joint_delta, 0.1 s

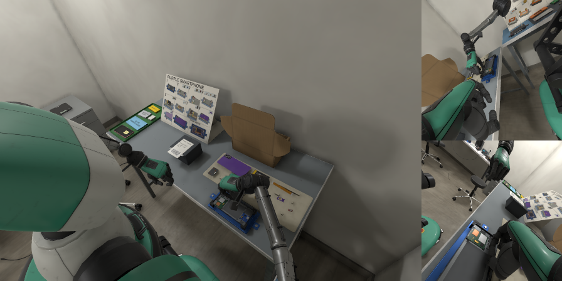R joints 48 30 -60 94 82 -63 -50, 421 20 21, -1 10 -99, -8 99 10, 0, tips 18 40 105, 20 50 106, 7 43 71, -9 41 63, -21 39 56. L joints 28 110 -63 141 128 -15 -70, 271 233 72, 7 -12 -99, -48 87 -14, 8, tips 17 -31 106, 18 -63 107, 6 -44 74, -10 -40 66, -21 -39 60. Torso joints 270. Base. Camera 124 -321 760, 45 58 -67, 70 -70 -14

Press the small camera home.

R495495495488496505492501t503522486i504481486m500500496r499500497l501501498 L501498502497501497501501t500500501i500500500m500500500r500500500l501500500
